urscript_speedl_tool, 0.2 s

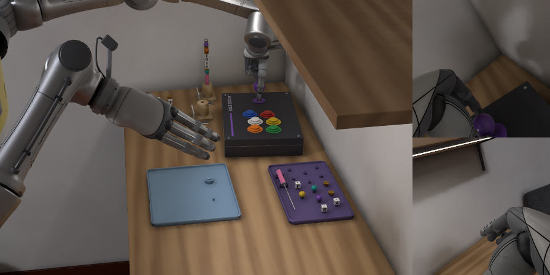R -47 558 1082, 56 66 50, 68 -2 -74, 104, tips 9 -10 133, 25 112 135, 7 113 135, -11 113 131. L 136 812 1847, 0 100 0, 7 0 -100, 16, tips 15 -28 134, 16 -74 135, 6 -47 76, -11 -43 68. Base. Camera 1680, -1 47 88, 100 2 0

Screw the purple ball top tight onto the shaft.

speedl(in_tool([0.001, -0.003, -0.001, 0.00, 0.00, 0.00]), a=5) # right
rq_move(0) # right
set_thumb([0.000, 0.000, 0.000]) # right
set_index([0.000, 0.000, 0.000]) # right
set_middle([0.000, 0.000, 0.000]) # right
set_ring([0.000, 0.000, 0.000]) # right
speedl(in_tool([0.002, 0.002, -0.001, -0.01, -0.01, 1.92]), a=5) # left
rq_move(252) # left
set_thumb([0.000, 0.000, 0.000]) # left
set_index([0.000, 0.007, -0.002]) # left
set_middle([0.000, 0.000, -0.009]) # left
set_ring([0.000, 0.000, -0.006]) # left
set_base([0.000, 0.000, 0.00])
